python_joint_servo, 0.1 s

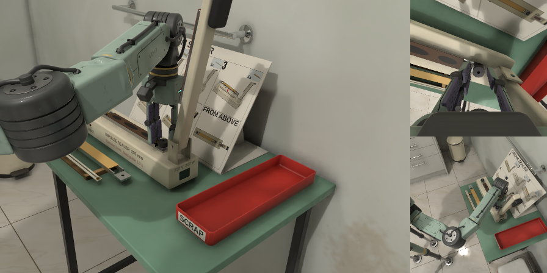R joints 80 99 -82 88 99 -98 12, 677 -323 99, 0 0 -100, -6 -100 0, 36. Torso joints 530. Base. Camera 11 -690 477, 83 33 -44, 39 -92 5
arm.servo_j([1.400, 1.725, -1.431, 1.536, 1.720, -1.714, 0.217])
arm.gripper.move(0.036)
torso.move(0.530)
base.move(0.000, 0.000, 0.000)

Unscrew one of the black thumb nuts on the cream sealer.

arm.servo_j([1.404, 1.741, -1.452, 1.539, 1.737, -1.694, 0.696])
torso.move(0.532)
